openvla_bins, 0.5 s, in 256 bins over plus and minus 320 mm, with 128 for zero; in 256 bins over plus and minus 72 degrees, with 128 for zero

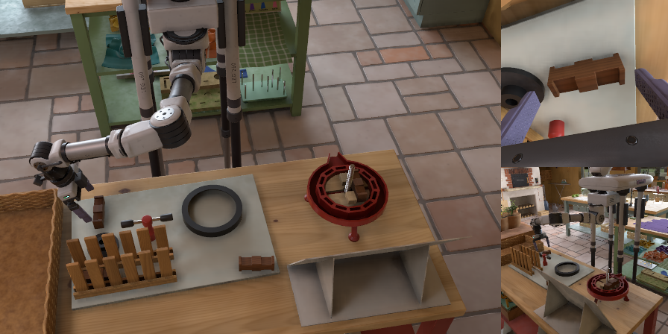R -483 106 1733, 33 60 73, -14 -73 67, 110. Base. Camera 1439, 0 -67 -74

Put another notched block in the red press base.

133 137 139 128 128 128 162 128 128 128
